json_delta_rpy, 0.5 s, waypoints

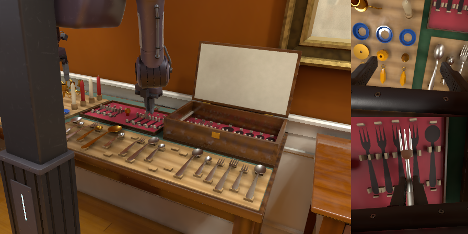R 461 -7 71, 13 0 -99, 0 -100 0, 11. L 296 363 205, 14 5 -99, 3 -100 -5, 110. Base. Camera -560 -612 495, 85 40 -36, 44 -90 5

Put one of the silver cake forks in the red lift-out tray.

{"right": {"position": {"x": 18.5, "y": 19.7, "z": -10.7}, "rotation": {"roll": 0.0, "pitch": -0.2, "yaw": 0.0}, "grip": 0.08}, "left": {"position": {"x": -0.2, "y": -0.7, "z": 0.2}}, "base": {"forward": -0.6, "left": 0.1, "turn_left": 0.0}}
